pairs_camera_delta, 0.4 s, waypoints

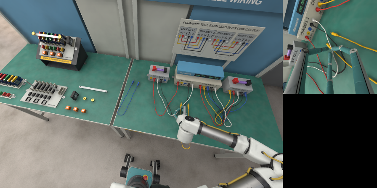R 306 114 912, 23 -36 90, -16 90 40, 13, tips 0 -12 199, 12 7 199, -12 7 199. Base. Camera 890, -1 -48 -88

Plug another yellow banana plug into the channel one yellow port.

position x=+13 y=-39 z=+26 rotation rx=-16.7 ry=-4.8 rz=+2.0 grip=-13 thumb thumb_x=+0 thumb_y=+6 thumb_z=-2 index index_x=-8 index_y=-5 index_z=-3 middle middle_x=+8 middle_y=-4 middle_z=-2
